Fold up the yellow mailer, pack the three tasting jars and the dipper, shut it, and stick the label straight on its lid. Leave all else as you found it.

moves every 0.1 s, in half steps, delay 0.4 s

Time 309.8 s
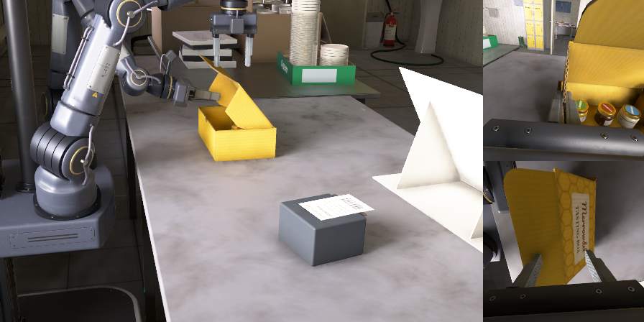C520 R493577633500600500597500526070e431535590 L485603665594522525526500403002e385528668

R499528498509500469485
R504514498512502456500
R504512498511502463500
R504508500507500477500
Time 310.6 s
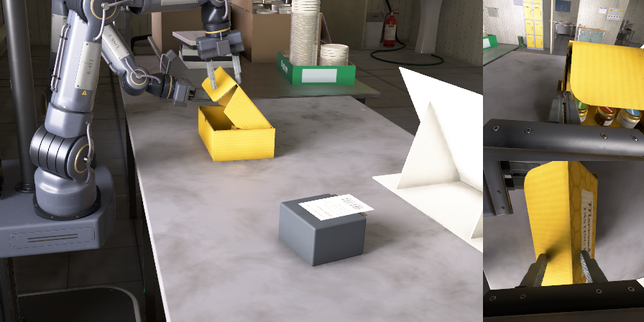C520 R491587633520598506594479525055e420530579 L485603665594522525525500403002e384528668

hold
hold
hold
L499498498
hold
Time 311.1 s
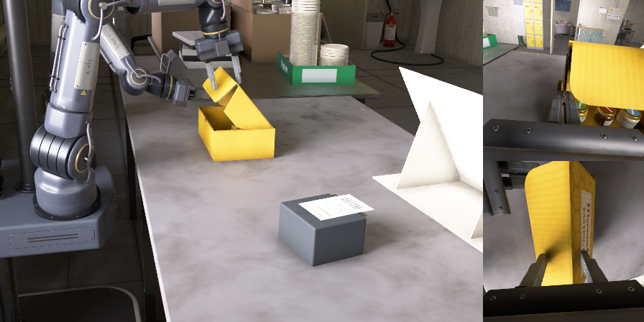C520 R491587633521598506594478526055e420530579 L485603665594522524525500403002e384528669

L492498497
L480494496
L465492492
L449488487
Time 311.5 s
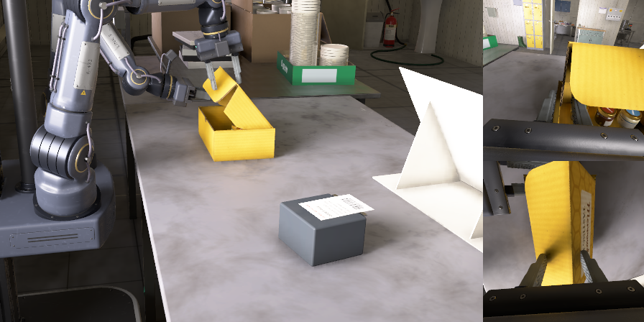C520 R491587633521598506594478526055e420530579 L485603665594522524525500403024e385528668

L443486501500492500500
L445490542500472500500e469498519
L464494577496456511526e481500516
L492496590488452530500e484502536
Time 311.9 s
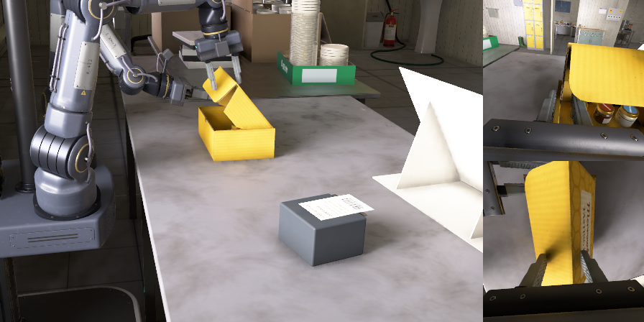C520 R491588633521598506594478526055e420530579 L480602664594522524525500403024e380528673

L516494588475456550500
L529494579469464559500
L534494566464478559500
L542498551459500553500
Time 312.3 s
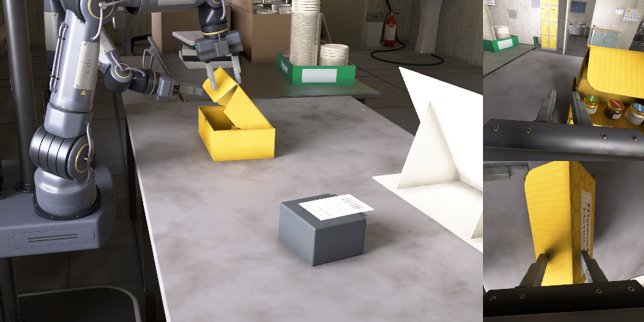C520 R491587633521598506594478526055e420530579 L471600674586528543545500411024e374528679

L550498534454518547500
L553496519451532537500
L555494509450542529500
L558494501448546525500
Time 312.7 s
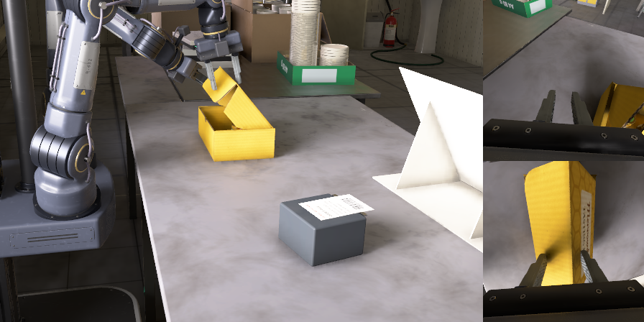C520 R491588633521598506594478526055e420530579 L478599689556568548562503422040e377529684

L561494493445548524500
L566498475446546526500
L569502458449540527500
L566510430460528528500
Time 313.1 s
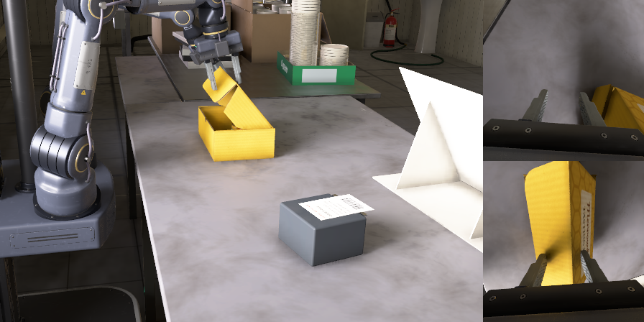C520 R491588633521598506594478526055e419530579 L489598694542590508544487411050e391531686

L559516411475512526500
R496506495503502492500 L552520397487504524500
R490514494505502482495 L551524393491500522500
R488522493508502474500 L544532390493500519500
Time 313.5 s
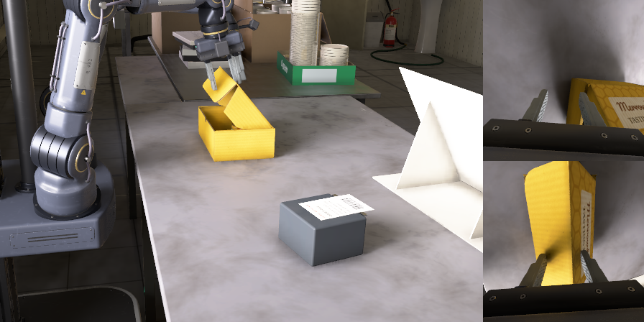C520 R491588633521598506594478526055e419530578 L504598688520591464522460411050e419543690

R488524493509502467491 L535538392494500512500
R490524494510500462500 L523544391496500506500
R493522495510500457495 L517548396
R496522495511500455500 L503544423
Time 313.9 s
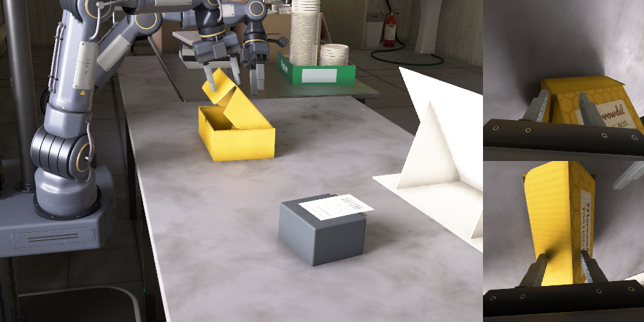C520 R490589633529595507592470525055e415529573 L515603667503589455527456414050e437557682

R498518496512500452500 L489532468
R500514500510500457500 L487518495
R501510502509500464500
R500512500507500472500
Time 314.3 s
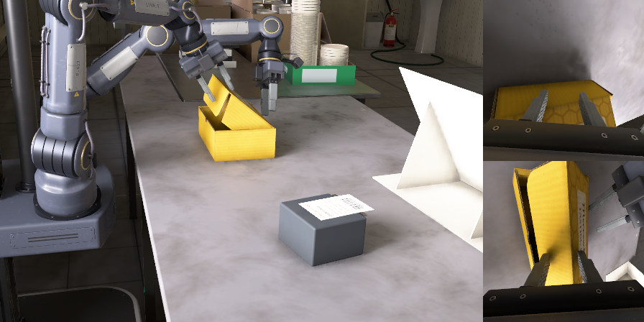C520 R489594632554583514580444521044e409529562 L520613645499588453528455415050e442562673

R495518498506500480503
R490522498504500485500
R490522498504500489500e490496520
R493520499e491496522
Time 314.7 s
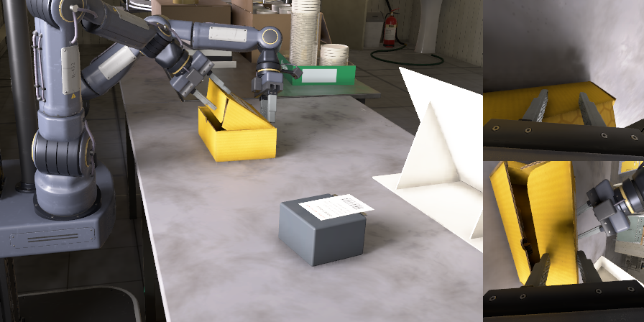C520 R488597632575563520561423516044e407529559 L519616643500588453528455415050e441560673

R492520497501502497515e495498518
R494514496495502513500e509502500
R493506495488502535500e522504485
R490502494485502552500e525504488
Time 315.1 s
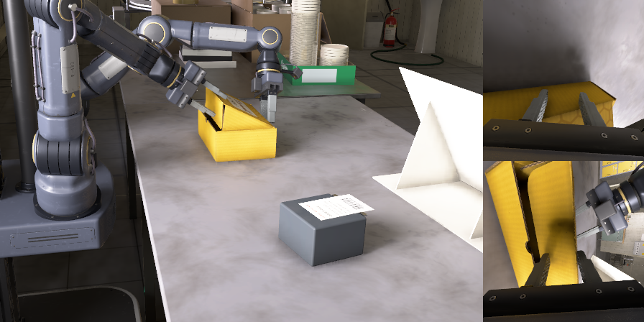C520 R486602631581555522553416514048e405528561 L519616643500588453528455415051e441560673

R486502494485502561500e523502507
R482502495486500562504e523498529
R480502496483500566500
R479508497485498565500
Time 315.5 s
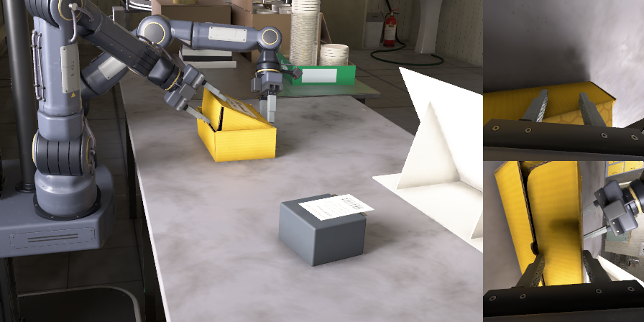C520 R485603631572567518565426517061e408529560 L519616643499588453528455415050e441560673

R482514500488498557500
R485516501490498549500 L501486511
R489520501490500540500 L509466531
R491522500494500529500 L509452551502500499490
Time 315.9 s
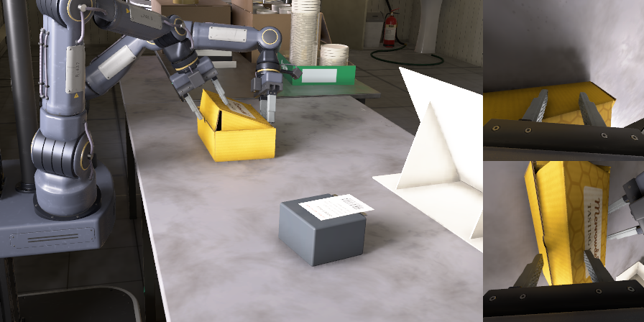C520 R483603630542590510587457522066e412529565 L518616643499588453528455415050e441560673

R496522500495498518500 L499450558505500497500
R496520500498498510500 L490448562509500496500
R496518502498500505500 L483452561509500496500
R498514501 L479454563509502496500
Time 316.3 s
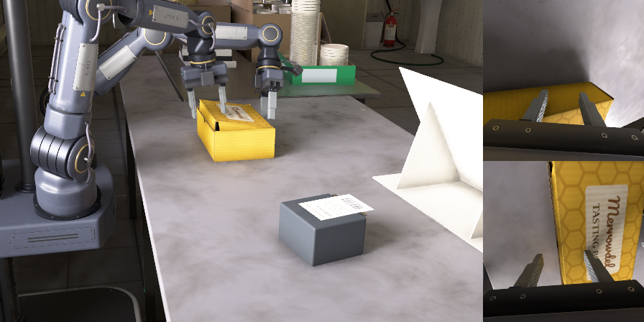C520 R480607629507600501597493525065e421530577 L520612648499588453528455415050e442562675

L477456562509502496500
R497486499 L481466549509500496500
R497444499 L490484525
R498428501
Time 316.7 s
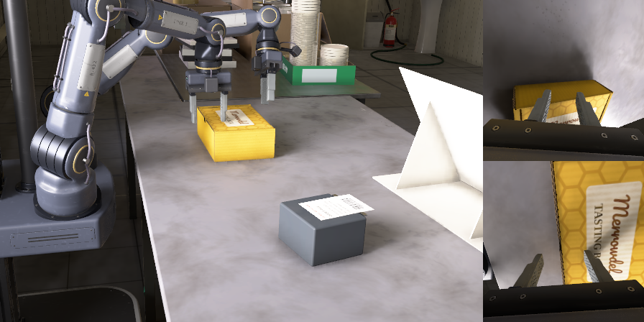C520 R480611629501600500597499525065e423531579 L518602660502591458527459413040e439559680

R497452499
hold
hold
hold
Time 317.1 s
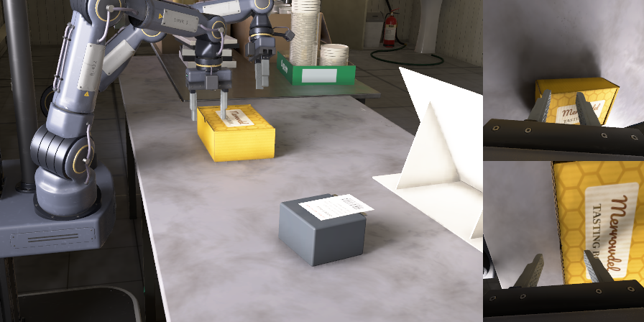C520 R480604630500600500597500525065e422531577 L515596669504592462526463411040e436556682

R557508530529522486464
R618514556556542473500
R653508559569552469500e532510502
R657492549571554468500
